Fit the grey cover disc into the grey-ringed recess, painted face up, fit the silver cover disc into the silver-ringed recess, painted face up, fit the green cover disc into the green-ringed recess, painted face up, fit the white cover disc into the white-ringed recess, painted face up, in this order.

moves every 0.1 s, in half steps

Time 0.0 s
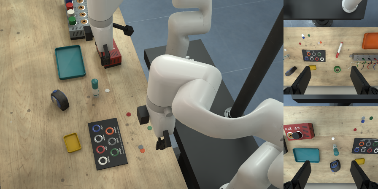C556 R477728444500600500528500404089e539673530 L519711358500600500528500404089e614671317

R500500500500500500460
R508508483501510501460 L502500491
R521520457502524504460 L505500480
R537532433503534506460 L508500467
R539536425502538507471 L510500463
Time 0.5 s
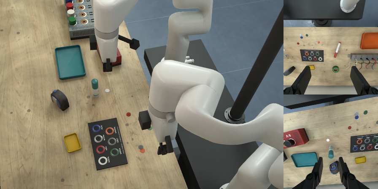C556 R481732436498600502513502401039e541671525 L520711354500600500528500404089e616672315

R540540418500540506500 L511500461
R543542415500538506500 L511500461
R543542417502538507500 L511500461
R542544419502538507500 L511500461
R544546416500538506500 L510500460
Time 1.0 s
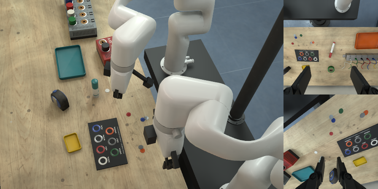C556 R493744413493600506474504403030e544666506 L524711343500600500528500404089e620675312

R542548419500538506500 L510500463
R540550420500538506500 L510502463
R542552419500538506500 L511500458
R542554422500538506500 L510500460
R539558425502538507500 L510500463
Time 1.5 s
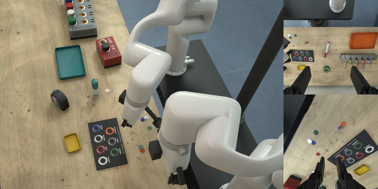C556 R504758393491599510442503418030e549667484 L526711333500600500528500404089e625678310

R537564430502538507500e526524415 L510500460
R533564443502538507500e526526424 L512500460
R520554464500534506500e520524445 L511500461
R510538480499528504500 L510500460
R503522494499520504500 L508500467
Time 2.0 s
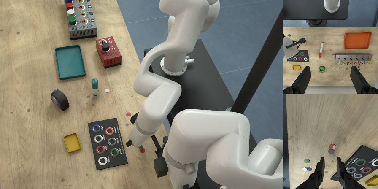C556 R511771382489598515420501439030e555674466 L529711322500600500528500404089e628680308

R500510497 L509498473
L506500481
hold
L499500499
hold
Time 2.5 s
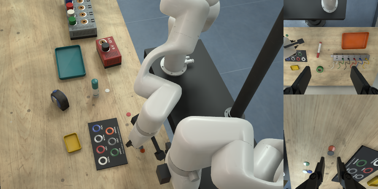C556 R511772382489598515419500441030e555674466 L530711319500600500528500404089e629681307

hold
hold
R500512500
R500522500
R500522503
R500510500
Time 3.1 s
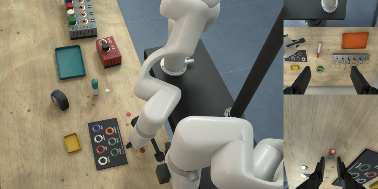C556 R511775382489598515419500441030e555675464 L530711319500600500528500404089e629681307

R500504500
R500504500
hold
hold
R501504501500500500483
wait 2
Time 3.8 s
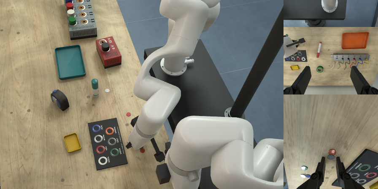C556 R511775382489598514419500441020e555674465 L530711319500600500528500404089e629681307

hold
hold
hold
hold
hold
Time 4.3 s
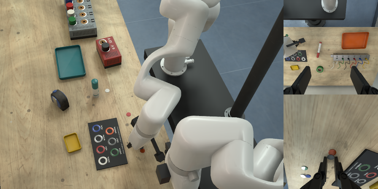C556 R511775382489598514419500441017e555674465 L530711319500600500528500404089e629681307

R493490502501494501500
R485474502503484503500
R461456505504476504500
R438456508506470505500
R420468513507468507500
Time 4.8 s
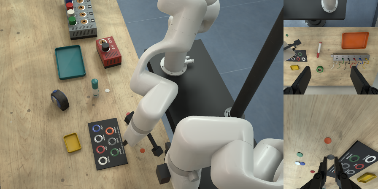C556 R504768383484598515430500429017e553673466 L530711319500600500528500404089e629681307

R416482512505466507500
R423502510505466507500
R431514510505466507500e494506489
R456522506505470507500
R479520502503478506500
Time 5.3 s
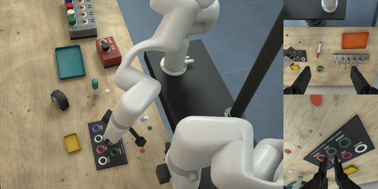C556 R486768385475596514452500412017e551675464 L530711319500600500528500404089e629681307

R493512499502486504500
R497506500
R500502500
hold
hold
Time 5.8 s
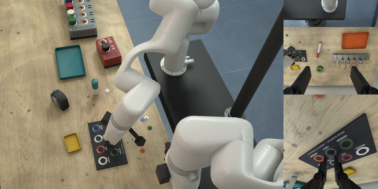C556 R484771385472595513459500409017e551675464 L530711319500600500528500404089e629681307

R500508500
R500516500
R501518501
R500510500
hold
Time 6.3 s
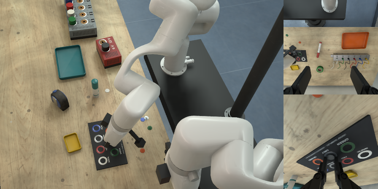C556 R484773385472595512459500409017e551675463 L530711319500600500528500404089e629681307

hold
hold
R500500500500500500513
hold
hold
hold
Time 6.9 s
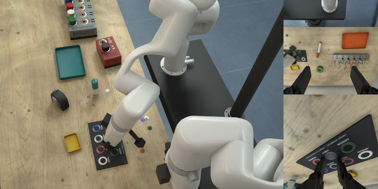C556 R484773385472595513459500409031e551675463 L530711319500600500528500404089e629681307

hold
hold
R507486504500492500500
R515472511500482500500
R536462525500474500500
R559468546500468500500
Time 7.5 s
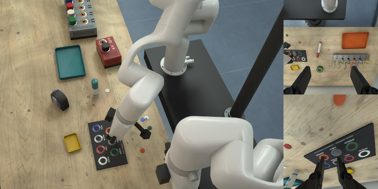C556 R490768389471595509473500404031e551672471 L530711319500600500528500404089e629681307

R573476553500462500500 L501500501
R573488556500462500500
R576500556501464499500
R575506558500464500500
R567516551500464500500
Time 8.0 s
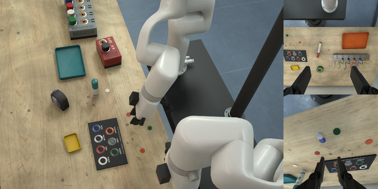C556 R509766404469595497507499400030e547666499 L530711319500600500528500404089e629681307

R558522543501464499500e482506567
R539522528501470499500e483506542
R521520516501478499500
R509514505500486500500
hold
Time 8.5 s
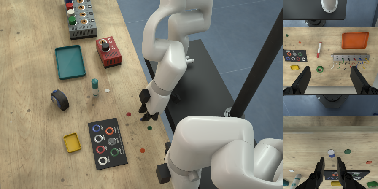C556 R516771410471595491528500404031e544667509 L531711319500600500528500404089e629681307

R499502499
R499500499
hold
hold
R500512500
R500522500
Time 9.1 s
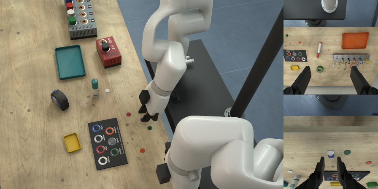C556 R516772409471595491528499404031e544667509 L531711319500600500528500404089e629681307

R501524501
R501512499
R500506500
hold
hold
R500502500500500500483
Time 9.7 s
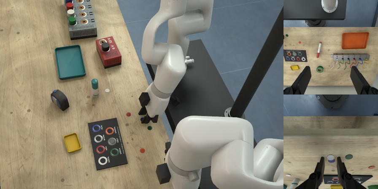C556 R516775410471595491528500404031e544666506 L531711319500600500528500404089e629681307

hold
hold
hold
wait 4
R493490496501500499500
R481476491500500497500
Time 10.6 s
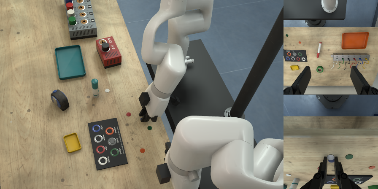C556 R516775410471595492528500404017e544666506 L531711319500600500528500404089e629681307

R458464478501500496500
R436466469503500494500
R422472458503500494500
R415480457501500496500
R413488456501500496500
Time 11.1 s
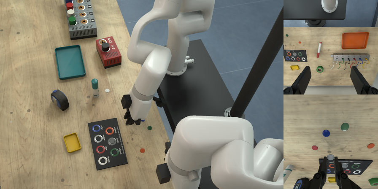C556 R500767401476597494528501404017e546666497 L530711319500600500528500404089e629681307

R412492457500500494500
R412500457
R413504456500500497500
R425514461501500496500
R436518466500500494500e497532421
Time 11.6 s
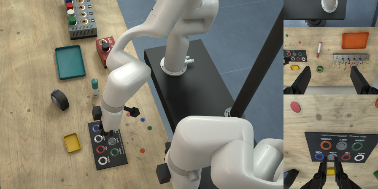C556 R479767390479598495528501404017e549671473 L531711319500600500528500404089e629681307

R458520481
R477516490500500497500
R491512495
hold
hold
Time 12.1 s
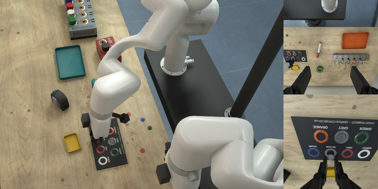C556 R472771386483598495528500404017e548675464 L530711319500600500528500404089e629681307

hold
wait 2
R500510500
R499518501
R500518503
R500508500
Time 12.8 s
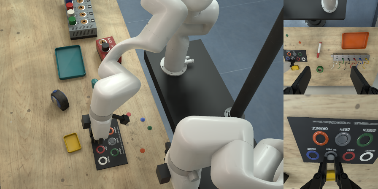C556 R472773386483598495528500404017e547675463 L530711319500600500528500404089e629681307

hold
R500504500500500500513
hold
hold
hold
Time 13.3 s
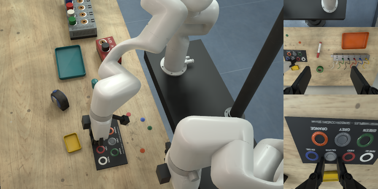C556 R472774386483598495528500404031e547676463 L531711319500600500528500404089e629681307

hold
hold
R510486504
R526470507
R556458513499500501500
R587466520
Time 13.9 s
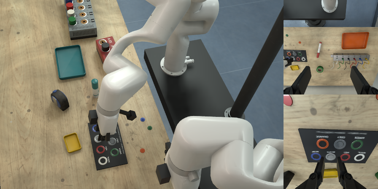C556 R480768388482598494528500404031e549672470 L531711319500600500528500404089e629681307

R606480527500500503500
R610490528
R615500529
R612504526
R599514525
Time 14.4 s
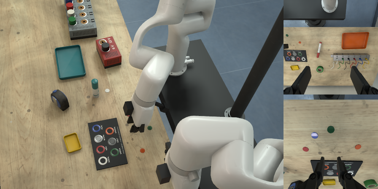C556 R505766395481598494528500404031e547666492 L530711319500600500528500404089e629681307

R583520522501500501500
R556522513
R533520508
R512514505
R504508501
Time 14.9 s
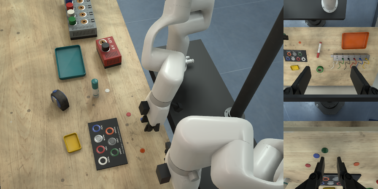C556 R518771399480598495528500404031e547666496 L531711319500600500528500404089e629681307

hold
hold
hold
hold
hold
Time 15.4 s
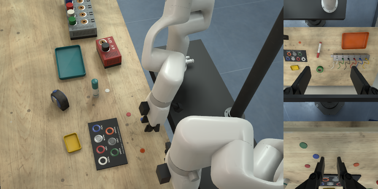C556 R519772399480598495528500404031e547666496 L531711319500600500528500404089e629681307

hold
R500496511e487500518
R502492524
R502492545
R504496558
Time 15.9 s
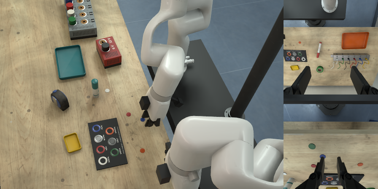C556 R519770405480598494528500404031e544666502 L531711319500600500528500404089e629681307

R503500562
R505504554
R505506539500500500500
R502506524
R502504510
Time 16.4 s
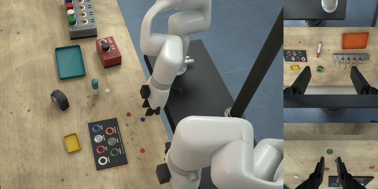C556 R520771416480598494528500404031e540669516 L531711319500600500528500404089e629681307

R499502504
hold
hold
hold
R500512500
R500522500
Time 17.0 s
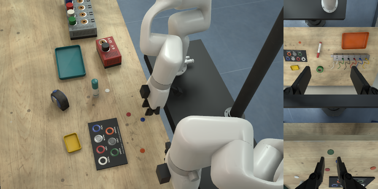C556 R519772416480598494528500404031e540668516 L530711319500600500528500404089e629681307

R500522503
R500512500
R500508500
hold
R500502500500500500490
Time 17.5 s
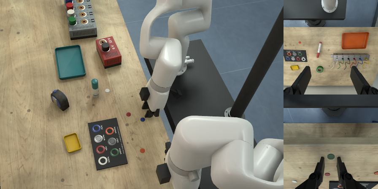C556 R519775416480598494528500404031e541668514 L531711319500600500528500404089e629681307

R500502500500500500490
R500502500500500500490
R500502500500500500493
hold
hold
hold
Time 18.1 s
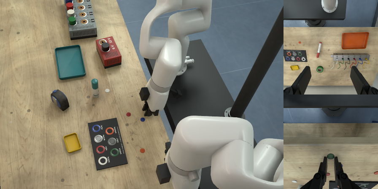C556 R519775416480598494527500404017e541668513 L531711319500600500528500404089e629681307

hold
R495488493500498500500
R486474482500496500500
R468462457500494500500
R452464437500494500500
R441472422500492500500
